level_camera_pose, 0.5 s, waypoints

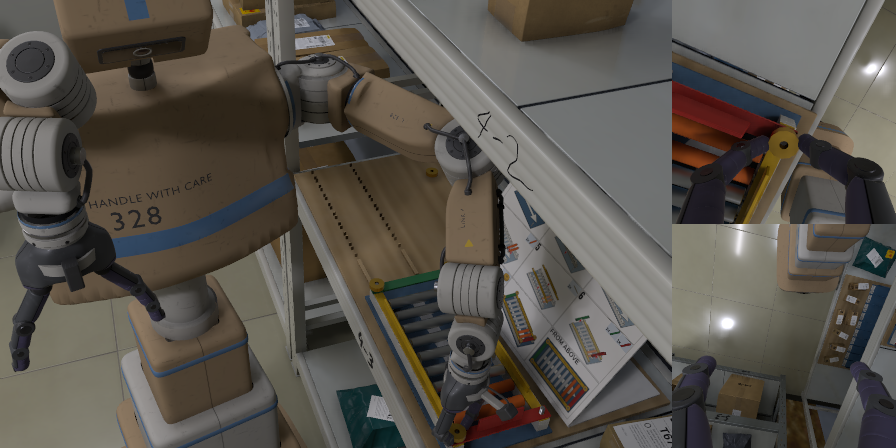R -266 593 527, 0 100 0, 88 0 48, 126, tips 0 -74 146, 0 74 147. L 194 977 669, 0 100 -1, -72 -1 -70, 24, tips 0 21 146, 0 -20 146. Base. Camera 1046, 0 64 77, 100 0 0
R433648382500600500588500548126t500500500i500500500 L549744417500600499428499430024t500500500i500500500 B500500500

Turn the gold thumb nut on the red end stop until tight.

L548744417500600500526500403029t500503500i500498500
